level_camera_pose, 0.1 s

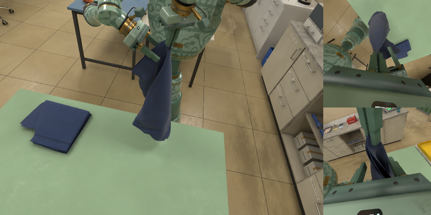R 45 403 632, 84 51 -19, -23 1 -97, 64. L 77 345 617, -10 98 17, -85 0 -53, 4. Base. Camera 1756, 10 74 67, 99 -14 0
R511601408584551481477501403064 L519586404490598517415500447004 B500500500

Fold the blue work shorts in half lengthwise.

R513601408584551481477501403064 L519586404490598517415500447000
